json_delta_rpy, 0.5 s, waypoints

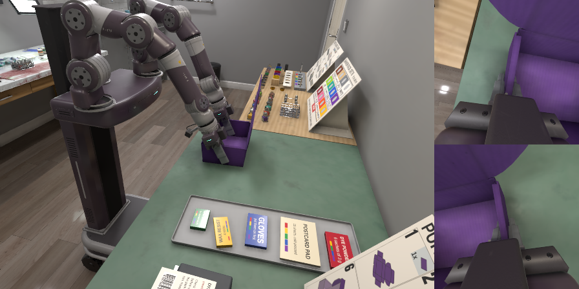R 498 -106 27, 47 4 -88, 8 -100 0, 13. L 474 113 24, 45 4 -89, 8 -100 0, 13. Base. Camera 662 -918 574, -20 84 -51, 96 26 5

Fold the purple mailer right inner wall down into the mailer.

{"right": {"position": {"x": 0.6, "y": 0.3, "z": -10.0}, "rotation": {"roll": 0.1, "pitch": -0.5, "yaw": -0.2}, "grip": 0.10}, "left": {"position": {"x": 0.6, "y": -0.4, "z": -1.5}, "rotation": {"roll": 0.1, "pitch": -0.4, "yaw": -0.3}, "grip": 0.00}}
